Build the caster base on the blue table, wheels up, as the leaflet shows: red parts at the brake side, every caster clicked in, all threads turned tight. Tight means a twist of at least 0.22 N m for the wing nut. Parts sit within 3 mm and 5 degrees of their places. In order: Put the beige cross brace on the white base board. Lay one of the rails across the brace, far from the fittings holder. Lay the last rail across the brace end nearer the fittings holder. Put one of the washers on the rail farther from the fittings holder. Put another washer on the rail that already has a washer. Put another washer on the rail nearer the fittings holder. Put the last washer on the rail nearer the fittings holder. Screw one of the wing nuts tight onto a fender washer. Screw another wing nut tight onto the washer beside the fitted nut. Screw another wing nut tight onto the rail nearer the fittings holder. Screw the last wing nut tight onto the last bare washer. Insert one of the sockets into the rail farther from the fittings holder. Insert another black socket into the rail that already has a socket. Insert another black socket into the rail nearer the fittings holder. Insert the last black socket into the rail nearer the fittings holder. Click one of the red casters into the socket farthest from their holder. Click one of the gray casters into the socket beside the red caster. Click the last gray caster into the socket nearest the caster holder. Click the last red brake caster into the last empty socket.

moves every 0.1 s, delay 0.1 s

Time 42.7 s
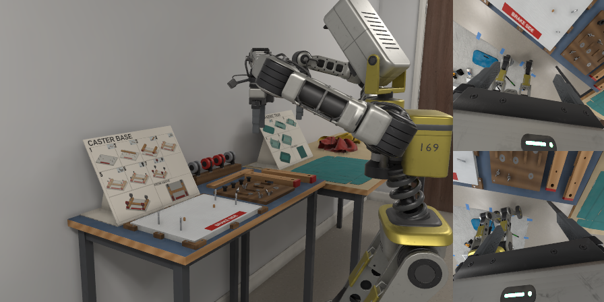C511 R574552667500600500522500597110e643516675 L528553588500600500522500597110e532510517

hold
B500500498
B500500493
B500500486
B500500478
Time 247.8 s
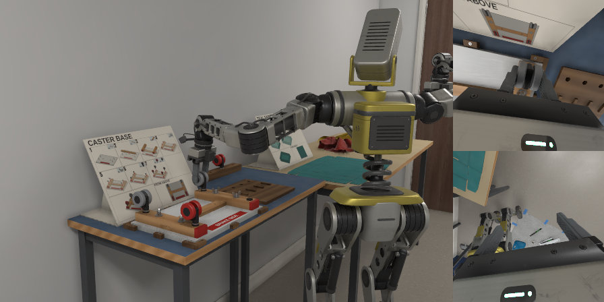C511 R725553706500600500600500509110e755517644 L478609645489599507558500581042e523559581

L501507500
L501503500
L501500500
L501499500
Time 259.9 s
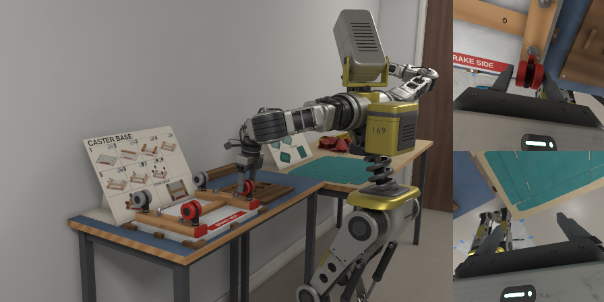C511 R653552748500600500572500569110e716518718 L520609616489599507557500582060e531544541

L502481498
L502471498500500500500
L504465500
L506467505
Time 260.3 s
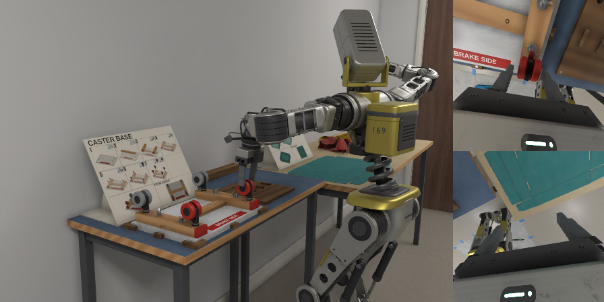C511 R653552748500600500572500569110e716518718 L521601615490599508557499582060e532544539

L510473514
L516483526
L519491531
L517495527
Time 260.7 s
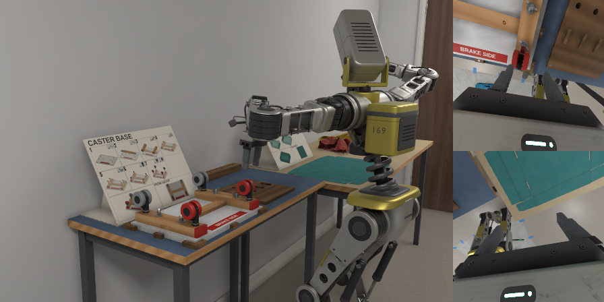C511 R653552748500600500572500569110e716518718 L525590621489599508557500582060e526541545

L512497519
L506499509
hold
L500500500
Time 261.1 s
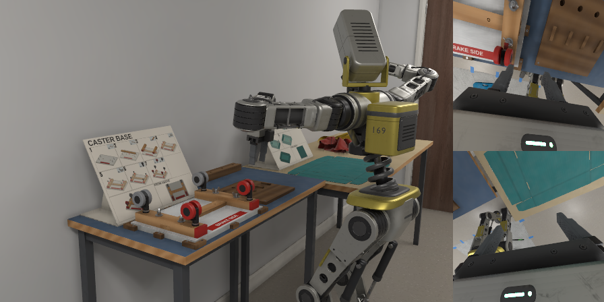C511 R653552748500600500572500569110e716518718 L531588630489599507557500582060e518538556

hold
hold
hold
hold
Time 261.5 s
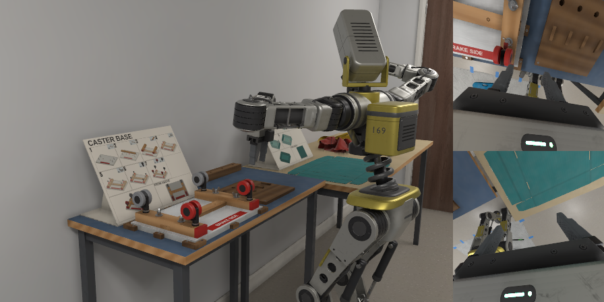C511 R653552748500600500572500569110e716518718 L531588630490599507557500582060e518538556

hold
hold
hold
hold
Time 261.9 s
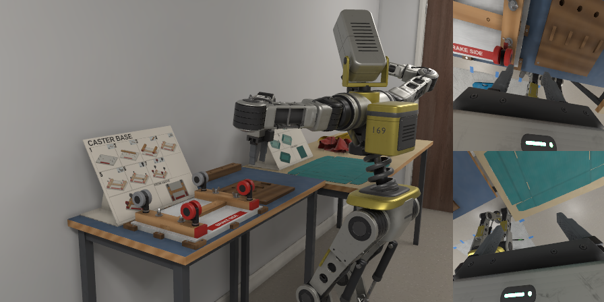C511 R653552748500600500572500569110e716518718 L531588630490599508557500582060e518538556

done
